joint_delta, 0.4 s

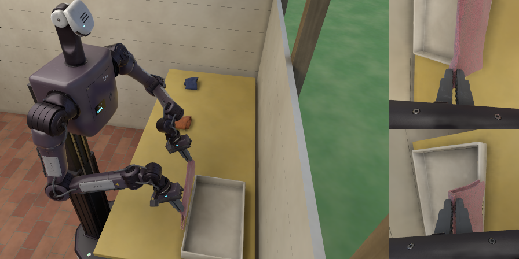R joints -5 12 -16 113 2 -75 99, 510 -164 227, 52 0 -85, -84 -16 -52, 4. L joints 22 35 -46 115 -62 -72 34, 459 101 230, 52 -1 -85, -84 -16 -52, 4. Torso joints 930. Base. Camera 736 -798 1280, -20 71 -68, 95 30 3

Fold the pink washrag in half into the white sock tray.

R500501499500501502500496 L501501499500502499500497 B500500500
